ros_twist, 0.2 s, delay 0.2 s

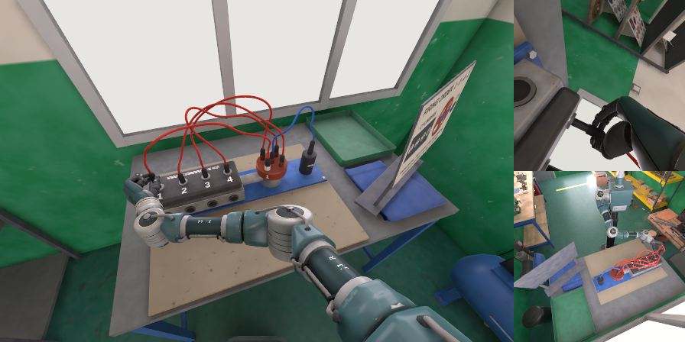R 554 337 183, 98 -6 -19, 6 100 3, 13, tips 14 32 124, 24 60 125, 7 61 126, -10 43 56, -22 42 51. Base. Camera 133 0 681, 67 0 -74, -1 -100 0

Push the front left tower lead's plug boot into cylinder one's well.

twist: {linear: {x: 0.000, y: 0.000, z: 0.000}, angular: {x: 0.00, y: 0.00, z: 0.00}}
gripper: {position: 0.000}
thumb: {thumb_x: 0.000, thumb_y: 0.000, thumb_z: 0.000}
index: {index_x: 0.000, index_y: 0.000, index_z: 0.000}
middle: {middle_x: 0.000, middle_y: 0.000, middle_z: 0.000}
ring: {ring_x: 0.000, ring_y: 0.000, ring_z: 0.000}
little: {little_x: 0.000, little_y: 0.000, little_z: 0.000}
cmd_vel: {linear: {x: 0.000, y: 0.000}, angular: {z: 0.00}}
